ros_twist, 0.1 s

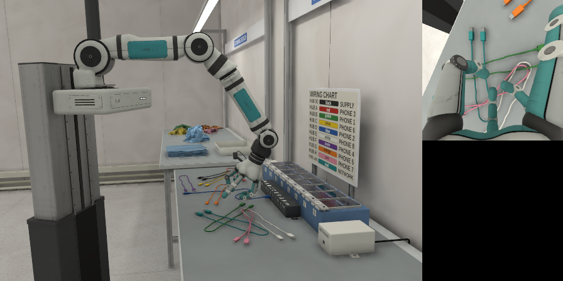R 504 210 939, -47 -2 -88, 88 3 -47, 30, tips 0 -23 132, 113 -36 129, 14 19 133, -14 19 133, -111 -36 131. Base. Camera 787 -1092 1366, -28 95 -16, 96 28 -3

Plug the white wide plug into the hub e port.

twist: {linear: {x: -0.020, y: -0.066, z: -0.001}, angular: {x: 0.00, y: -0.13, z: -1.37}}
gripper: {position: 0.031}
thumb: {thumb_x: 0.000, thumb_y: 0.000, thumb_z: 0.000}
index: {index_x: 0.000, index_y: 0.000, index_z: 0.000}
middle: {middle_x: 0.000, middle_y: 0.000, middle_z: 0.000}
ring: {ring_x: 0.000, ring_y: 0.000, ring_z: 0.000}
little: {little_x: 0.000, little_y: 0.000, little_z: 0.000}
cmd_vel: {linear: {x: 0.000, y: 0.000}, angular: {z: 0.00}}
